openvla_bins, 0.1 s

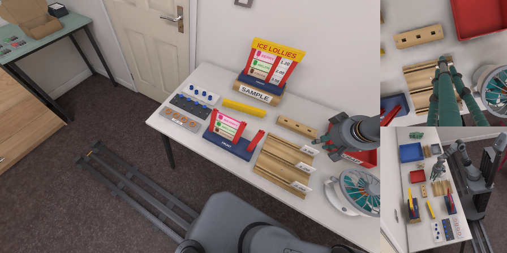R 521 63 625, 20 24 95, 98 -4 -20, 30. Base. Camera 670, 0 -55 -84

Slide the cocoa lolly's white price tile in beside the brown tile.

128 131 133 116 122 132 59 128 128 128
